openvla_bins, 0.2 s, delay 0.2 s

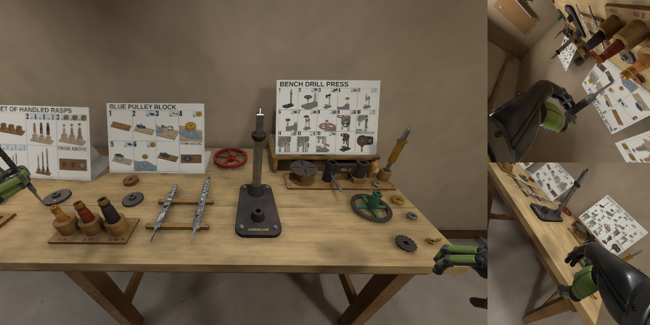R 415 234 365, -13 68 73, -50 -68 54, 48, tips 15 16 124, 24 78 125, 6 79 125, -10 41 65, -21 39 60. L -540 25 449, -2 -57 82, -100 0 -2, 13, tips 15 -32 124, 24 -61 125, 7 -60 125, -10 -43 56, -22 -42 51. Base. Camera 517, 0 -82 -57

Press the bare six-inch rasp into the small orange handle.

128 128 128 128 128 128 127 128 128 128 128 128 128 128 128 128 128 128 128 128 128 128 129 128 129 128 128 128 0 128 128 128 128 128 128 128 128 128 128 128 128 128 128 128 128 128 128
